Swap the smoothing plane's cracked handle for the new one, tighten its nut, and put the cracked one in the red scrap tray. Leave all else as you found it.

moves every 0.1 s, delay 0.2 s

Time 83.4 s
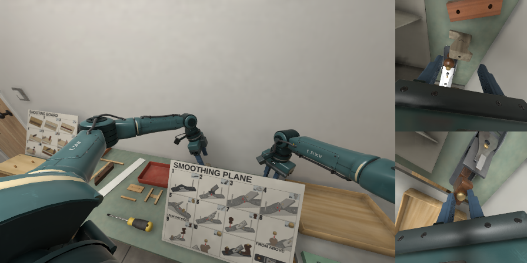C532 R578618343501600500432501574025e589547271 L508612368533594491525500597070e427551333

R500500500500491500500e499497501
R500500500500535500500
R501500500500556500500
R501500500500559500500
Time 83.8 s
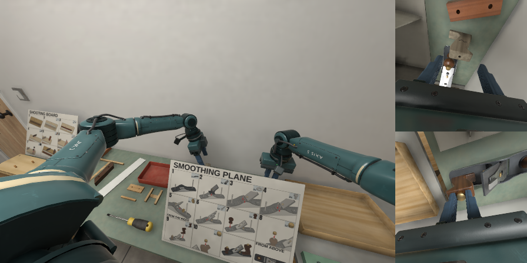C532 R578619343500600500410500543017e589547271 L508612368533594491525500597070e427551333

R501500500500560500500
R501500500500557500500
R501499500500543500500
R501499500500528500500
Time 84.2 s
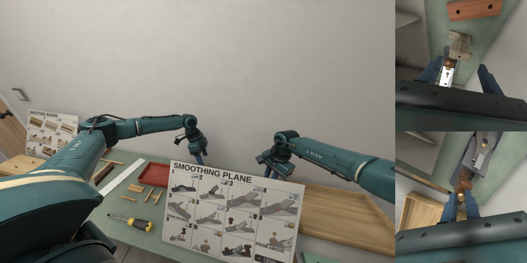C532 R578619343500600500475500597017e588546272 L508613368533594491525500597070e427551333

R501499500500521500500
R501499500500520500500
R501499500500520500500
R501499500500523499500
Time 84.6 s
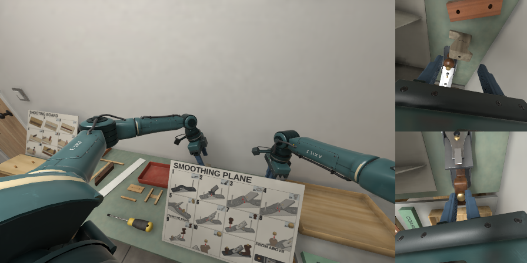C532 R578619343500600500518500598017e588546272 L508613368533594491525500597070e427551333

R501499500500536499500
R501499500500551500500
R501499499500558500500e499494501
R501499499500560500500
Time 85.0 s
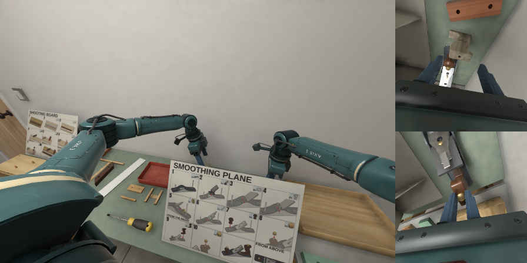C532 R578619343501600500561500579017e588546272 L508613368533594491525500597070e427551333

R501499499500559500500
R501499499500559500500
R501499499500559500500
R501499499500560500500
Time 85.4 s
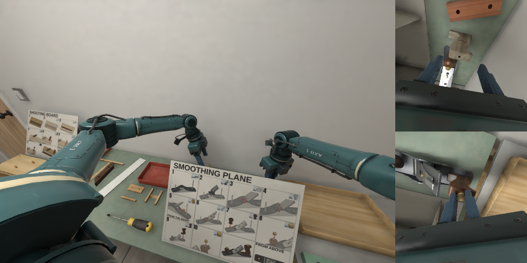C532 R578619343500600500600500502017e588544272 L508613368533594491525500597070e427551333

R500499499500560500500
R500499499500560500500
R500499499500559500500
R500499500500559500500e496494502 Le500501500
